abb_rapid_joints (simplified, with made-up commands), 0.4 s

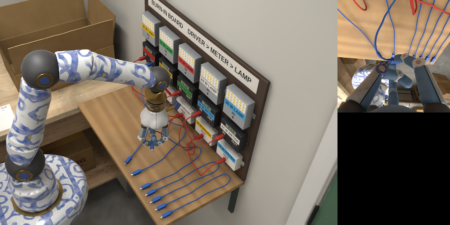R joints 20 13 10 104 -4 68 105, 443 -85 120, -10 -2 -100, -39 -92 5, 18, tips 0 28 99, 11 3 144, -11 3 144. Torso joints 527. Base. Camera 25 -831 1053, 40 61 -68, 85 -53 2
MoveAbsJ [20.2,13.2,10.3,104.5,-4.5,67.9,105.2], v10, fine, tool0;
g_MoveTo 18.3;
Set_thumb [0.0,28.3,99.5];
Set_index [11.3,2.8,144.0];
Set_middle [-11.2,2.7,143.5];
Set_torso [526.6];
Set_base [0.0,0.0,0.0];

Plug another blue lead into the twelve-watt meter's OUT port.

MoveAbsJ [21.8,8.4,16.4,104.9,-2.2,57.6,62.9], v200, fine, tool0;
g_MoveTo 3.3;
Set_thumb [0.0,28.2,99.5];
Set_index [-4.2,1.6,136.3];
Set_middle [3.6,1.7,135.9];
